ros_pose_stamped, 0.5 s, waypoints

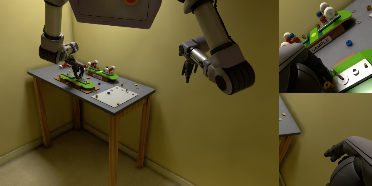R 306 -329 1006, 0 0 -100, 100 0 0, 96, tips 15 -12 123, 26 105 124, 5 106 125, -16 106 122, -40 102 103. L 524 365 846, -1 1 -100, -90 44 1, 12, tips 15 -33 124, 22 -60 126, 5 -59 125, -12 -41 57, -27 -38 53. Base. Camera -693 -130 1348, 90 4 -43, 9 -99 8
right_pose: {position: {x: 0.3063, y: -0.3292, z: 1.0059}, orientation: {x: -0.707, y: -0.707, z: 0.000, w: 0.000}}
right_gripper: {position: 0.0960}
right_thumb: {thumb_x: 0.0150, thumb_y: -0.0120, thumb_z: 0.1231}
right_index: {index_x: 0.0259, index_y: 0.1054, index_z: 0.1244}
right_middle: {middle_x: 0.0050, middle_y: 0.1063, middle_z: 0.1253}
right_ring: {ring_x: -0.0161, ring_y: 0.1062, ring_z: 0.1217}
right_little: {little_x: -0.0397, little_y: 0.1020, little_z: 0.1032}
left_pose: {position: {x: 0.5241, y: 0.3648, z: 0.8458}, orientation: {x: 0.529, y: -0.849, z: -0.006, w: 0.004}}
left_gripper: {position: 0.0115}
left_thumb: {thumb_x: 0.0152, thumb_y: -0.0331, thumb_z: 0.1239}
left_index: {index_x: 0.0216, index_y: -0.0599, index_z: 0.1260}
left_middle: {middle_x: 0.0050, middle_y: -0.0593, middle_z: 0.1251}
left_ring: {ring_x: -0.0115, ring_y: -0.0407, ring_z: 0.0572}
left_little: {little_x: -0.0273, little_y: -0.0384, little_z: 0.0525}
base: {forward: 0.0000, left: 0.0000, turn_left: 0.000}

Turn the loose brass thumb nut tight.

right_pose: {position: {x: 0.3064, y: -0.3293, z: 1.0059}, orientation: {x: -0.707, y: -0.707, z: 0.000, w: 0.000}}
left_pose: {position: {x: 0.5264, y: 0.3633, z: 0.8473}, orientation: {x: 0.861, y: -0.508, z: -0.001, w: 0.001}}
left_gripper: {position: 0.0150}
left_thumb: {thumb_x: 0.0152, thumb_y: -0.0313, thumb_z: 0.1239}
left_index: {index_x: 0.0217, index_y: -0.0628, index_z: 0.1250}
left_middle: {middle_x: 0.0050, middle_y: -0.0610, middle_z: 0.1249}
left_ring: {ring_x: -0.0115, ring_y: -0.0396, ring_z: 0.0637}
left_little: {little_x: -0.0273, little_y: -0.0374, little_z: 0.0580}
base: {forward: 0.0001, left: -0.0001, turn_left: 0.000}
